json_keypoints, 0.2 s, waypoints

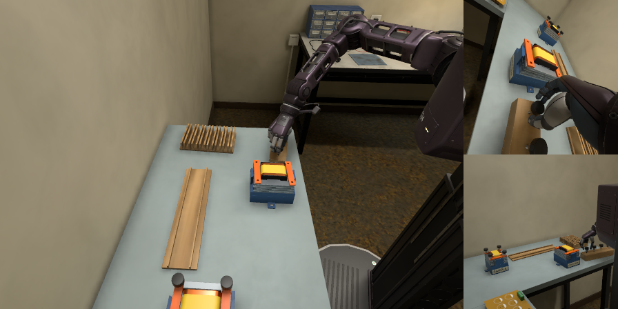R 462 -72 79, 0 0 -100, 30 95 0, 32, tips 13 17 104, 20 62 105, 5 61 105, -8 33 55, -18 33 50. Base. Camera 382 652 662, 25 -71 -66, -94 -34 1
{"arm": {"points": [461.6, -71.4, 198.6, 453.8, -96.6, 78.7, 469.6, -47.1, 78.5], "thumb": [12.7, 17.0, 104.5], "index": [19.8, 61.8, 105.1], "middle": [4.9, 61.2, 105.2], "ring": [-8.5, 33.4, 55.3], "little": [-18.1, 32.6, 49.7]}, "base": [0.0, 0.0, 0.000]}

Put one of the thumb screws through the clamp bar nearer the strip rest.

{"arm": {"points": [462.3, -71.4, 198.1, 455.6, -93.0, 78.2, 469.1, -50.8, 78.0], "thumb": [12.7, 21.0, 104.5], "index": [19.9, 57.8, 105.1], "middle": [4.9, 56.2, 105.1], "ring": [-8.5, 33.6, 54.7], "little": [-17.5, 32.7, 49.0]}, "base": [0.1, 0.0, 0.000]}
